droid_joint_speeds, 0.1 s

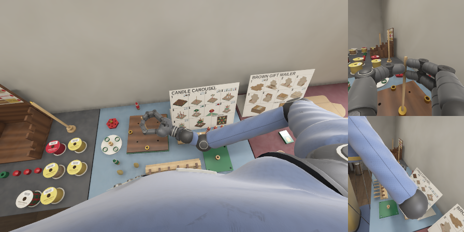R joints 43 40 -112 115 42 -1 126, 522 114 201, 50 87 0, 87 -50 0, 1, tips 0 -14 159, 15 10 160, -15 9 160. Torso joints 894. Base. Camera 120 -14 931, 48 -6 -88, -12 -99 0

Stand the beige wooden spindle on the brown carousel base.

[-0.04, -0.03, 0.01, -0.08, 0.01, 0.05, 0.01, 1.00, 0.000, 0.000, 0.000, 0.000, 0.000, 0.000, 0.000, 0.000, 0.000, 0.000, 0.000, 0.000, 0.00]
